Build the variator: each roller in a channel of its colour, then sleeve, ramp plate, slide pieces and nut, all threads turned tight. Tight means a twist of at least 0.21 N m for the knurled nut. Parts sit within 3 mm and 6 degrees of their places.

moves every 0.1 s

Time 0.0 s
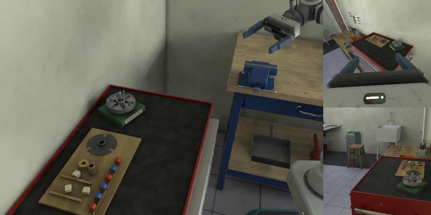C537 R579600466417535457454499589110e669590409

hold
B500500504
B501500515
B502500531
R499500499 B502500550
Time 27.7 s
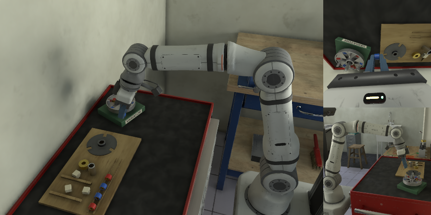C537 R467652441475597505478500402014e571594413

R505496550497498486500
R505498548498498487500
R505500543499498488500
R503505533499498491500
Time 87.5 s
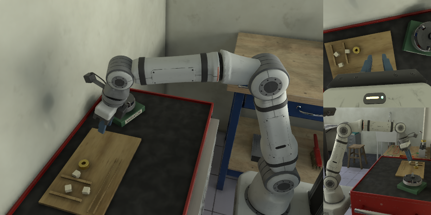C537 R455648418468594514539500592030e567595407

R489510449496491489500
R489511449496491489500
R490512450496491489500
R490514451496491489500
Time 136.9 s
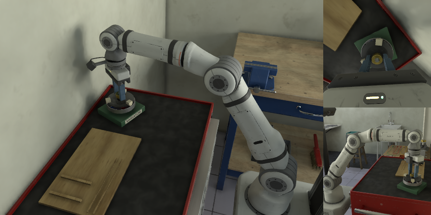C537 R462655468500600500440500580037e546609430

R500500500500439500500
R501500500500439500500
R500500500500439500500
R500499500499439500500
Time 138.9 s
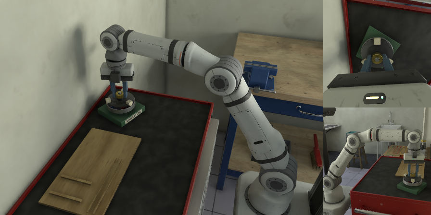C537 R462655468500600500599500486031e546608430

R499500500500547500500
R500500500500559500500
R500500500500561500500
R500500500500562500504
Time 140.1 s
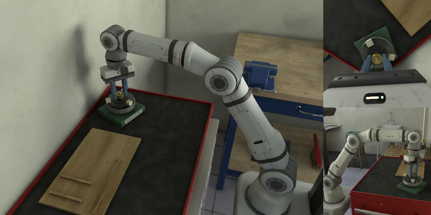C537 R462655469500600500408500462031e546608430

R500500499500561500500
R500499499500561500500
R499499499500561500500
R499499499500561500500
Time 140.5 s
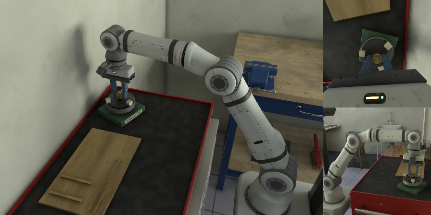C537 R462655469500600500412500548031e546608430

R499499499500561500500
R499499499500561500500
R499499499500561500500
R499499499500561500500
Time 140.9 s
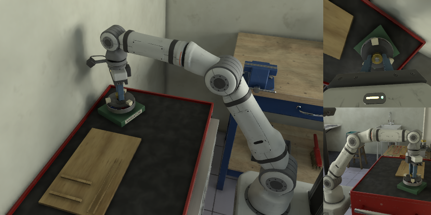C537 R462655468500600500482500598031e546608430

R499499499500557500500
R499499499500536500500
R499499499500514500500
hold
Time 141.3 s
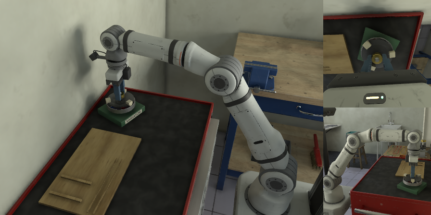C537 R462655468500600500525500597031e546608430

hold
R499499499500499500510
R499499499500496500506
R499499499500476500500
R499499499500455500500
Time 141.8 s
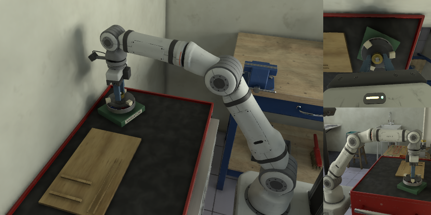C537 R462655468500600500512500599037e546608430

R500500500500445500500
R500500501500443500500
R500499500500443500500
R500499500500444500500
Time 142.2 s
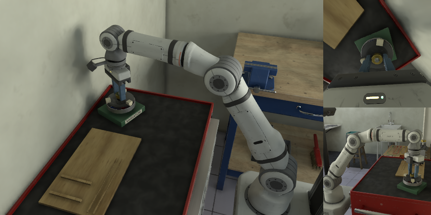C537 R462655468500600500444500583037e546609430

R501500500500444500500
R501500500500443500500
R500500500500443500500
R500499500500443500500
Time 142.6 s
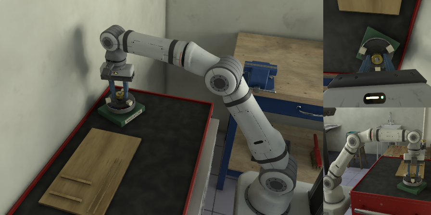C537 R462655468500600500401500516037e546608430

R500500500500443499500
R500500500500443499500
R500500500499443500500
R500499500499444500500
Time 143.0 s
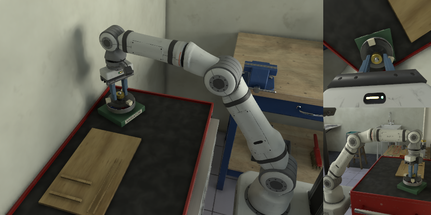C537 R462655468500600500429500430037e546609430

R501499500500444500500
R500500500500443500500
R500500500500443500500
R500500500500443500500
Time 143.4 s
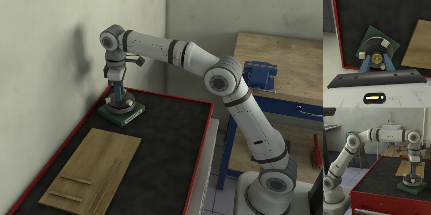C537 R462655468500600500503500400037e546609430

R500500500500443500500
R501499500500443500500
R500500500500444500500
R500500500500444500500
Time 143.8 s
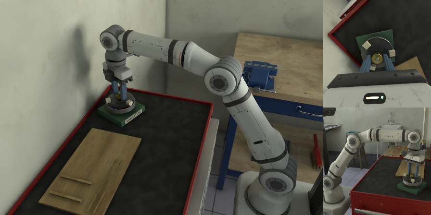C537 R462655468500600500576500435037e546608430

R500500500500443500500
R500500500500443500500
R500499500500443500500
R500500500500443500500
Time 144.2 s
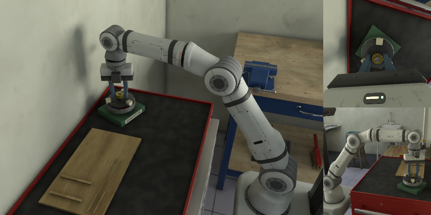C537 R462655468500600500600500501037e546609430

R501500500500443500500
R501500500500447500500
R500499500500466500500
hold
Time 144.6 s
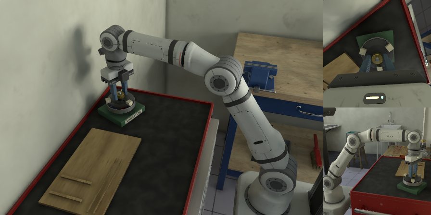C537 R462655468500600500571500571037e546608430

hold
hold
R500500500500500500483
R500500500500504500500
R501500500500524500500
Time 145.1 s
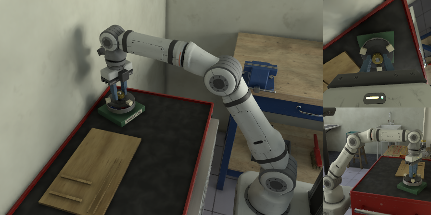C537 R462655469500600500569500573031e546609430

R500500499500546500500
R500500499500557500500
R500499499500559500500
R500499498500560500500
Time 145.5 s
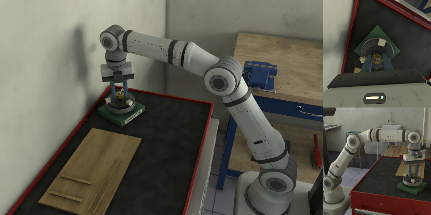C537 R462655469500600500600500507031e546609430

R499499498500560500500
R499499498500560500500
R499499498501559500500
R499499499501559500500
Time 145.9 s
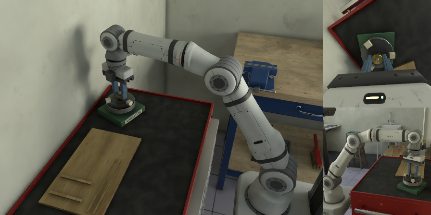C537 R462655469500600500570500429031e546609430

R499499499500560500500
R499499499500560501500
R499499499501560501500
R498499499501560501500
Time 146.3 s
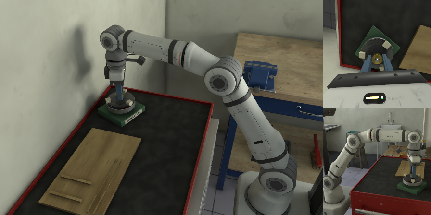C537 R462655468500600500492500400031e546608430

R498499499501560500500
R499499500501559500500
R499499500501559500500
R499499500501560500500
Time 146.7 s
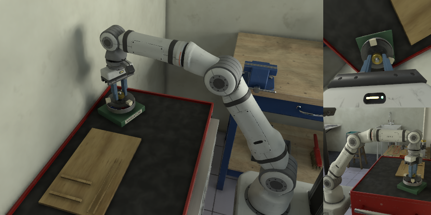C537 R462655468500600499426500433031e546609430

R499499500501560500500
R499499500501560500500
R499499500501560500500
R499498500501559500500
